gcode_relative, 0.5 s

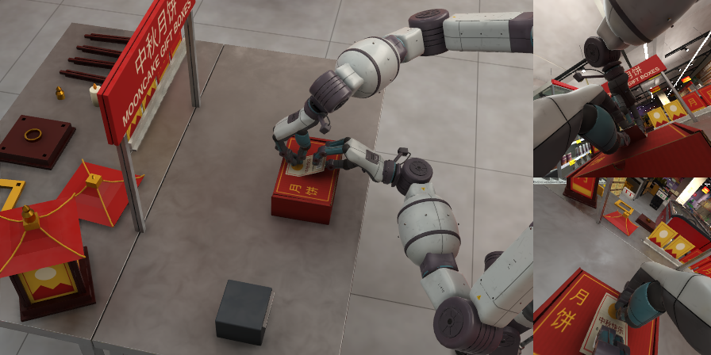R 732 -51 899, -16 1 -99, 99 0 -16, 0, tips 20 48 153, 30 60 153, 6 63 153. L 657 -42 919, 87 -4 -48, -48 -11 -87, 9, tips 21 -41 153, 30 -69 154, 6 -71 154. Base. Camera 538 1250 2246, 14 -66 -74, -98 -21 0

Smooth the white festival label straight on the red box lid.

T1 M100 (thumb) -0.2 -1.1 0.3
T1 M100 (index) 0.8 1.8 1.1
T2 G91 G1 X-2.6 Y-0.3 Z0.9 A0.0 B0.0 C0.0 S15.3
T2 M100 (thumb) 0.1 1.5 0.1
T2 M100 (index) 0.0 -1.1 0.8
T2 M100 (middle) 0.0 -0.8 0.9
